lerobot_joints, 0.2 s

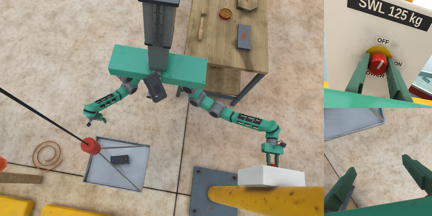R joints 36 -48 75 88 116 153 80, 277 -438 783, 0 0 -100, 0 -100 0, 104. L joints 64 29 52 44 99 -82 -29, 490 755 1192, 100 0 0, 0 -100 1, 35. Torso joints 155. Base. Camera 694 95 2396, -36 -2 -93, -16 99 4
{"right_j1.pos": 36.1, "right_j2.pos": -48.3, "right_j3.pos": 75.0, "right_j4.pos": 88.0, "right_j5.pos": 115.8, "right_j6.pos": 152.9, "right_j7.pos": 79.7, "right_grip.pos": 100, "left_j1.pos": 64.5, "left_j2.pos": 29.2, "left_j3.pos": 51.7, "left_j4.pos": 43.8, "left_j5.pos": 98.6, "left_j6.pos": -81.9, "left_j7.pos": -28.8, "left_grip.pos": 33, "t1.pos": 155.2, "forward.pos": 0.0, "left.pos": 0.0, "turn_left.pos": 0.0}

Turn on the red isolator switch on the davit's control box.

{"right_j1.pos": 36.0, "right_j2.pos": -48.3, "right_j3.pos": 74.9, "right_j4.pos": 88.1, "right_j5.pos": 115.8, "right_j6.pos": 152.9, "right_j7.pos": 79.7, "right_grip.pos": 100, "left_j1.pos": 64.5, "left_j2.pos": 31.0, "left_j3.pos": 47.2, "left_j4.pos": 47.7, "left_j5.pos": 98.2, "left_j6.pos": -82.7, "left_j7.pos": -53.8, "left_grip.pos": 0, "t1.pos": 155.2, "forward.pos": 0.1, "left.pos": 0.1, "turn_left.pos": 0.0}
